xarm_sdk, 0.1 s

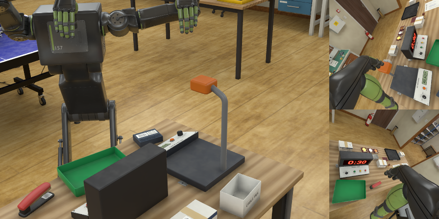R 418 85 1310, 0 0 -100, 100 0 0, 96, tips 15 -12 123, 21 106 124, 4 106 125, -13 107 122, -28 104 102. L 339 484 1283, 0 0 -100, -100 0 0, 96, tips 15 12 123, 21 -106 124, 4 -106 125, -13 -107 122, -28 -104 102. Camera 1976 364 1748, -90 2 -45, 4 100 -4
right.set_servo_cartesian([418.1, 85.3, 1309.7, -179.9, 0.1, 90.0])
right.set_gripper_position(850)
right.move_thumb(14.9, -12.0, 123.1)
right.move_index(21.1, 105.6, 124.2)
right.move_middle(3.9, 106.3, 125.3)
right.move_ring(-12.6, 106.7, 121.6)
right.move_little(-28.2, 104.3, 102.2)
left.set_servo_cartesian([338.5, 483.7, 1283.4, 179.9, -0.2, -90.1])
left.set_gripper_position(850)
left.move_thumb(15.0, 12.0, 123.1)
left.move_index(21.1, -105.6, 124.2)
left.move_middle(4.0, -106.2, 125.3)
left.move_ring(-12.6, -106.9, 121.5)
left.move_little(-28.2, -104.4, 102.2)

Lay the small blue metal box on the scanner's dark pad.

right.set_servo_cartesian([418.5, 85.3, 1310.2, -180.0, 0.1, 90.0])
left.set_servo_cartesian([338.1, 483.3, 1282.9, 180.0, -0.1, -90.1])
